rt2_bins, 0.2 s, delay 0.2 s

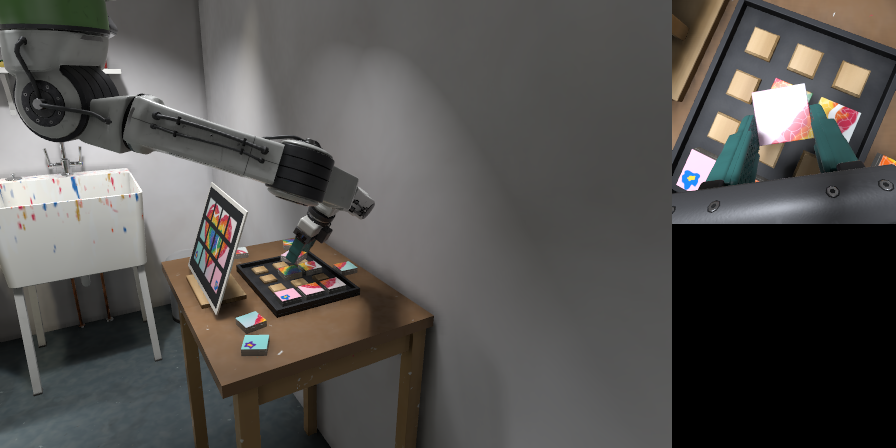R 806 -68 79, -5 49 -87, 99 11 0, 49. Base. Camera -35 -734 525, 79 52 -32, 55 -84 1

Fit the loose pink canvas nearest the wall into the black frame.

0 119 127 127 129 127 159 148 128 128 128
